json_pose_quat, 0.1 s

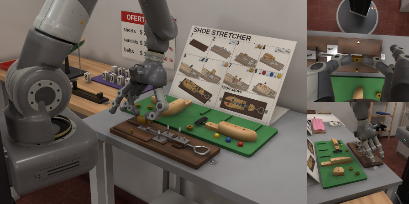R 405 122 63, -31 -8 -95, -27 96 1, 24, tips 0 -26 158, 30 95 176, 0 21 160, -30 106 172. Camera -159 -745 547, 53 75 -39, 82 -57 1
{"arm": {"position": [0.405, 0.122, 0.063], "rotation": [0.163, 0.135, -0.977, 0.018], "gripper": 0.024, "thumb": [0.000, -0.026, 0.158], "index": [0.030, 0.095, 0.176], "middle": [0.000, 0.021, 0.160], "ring": [-0.030, 0.106, 0.172]}}

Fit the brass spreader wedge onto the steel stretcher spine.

{"arm": {"position": [0.403, 0.122, 0.063], "rotation": [0.144, 0.132, -0.981, 0.011], "gripper": 0.009, "thumb": [0.000, -0.020, 0.155], "index": [0.030, 0.096, 0.176], "middle": [0.000, 0.010, 0.155], "ring": [-0.030, 0.109, 0.170]}}
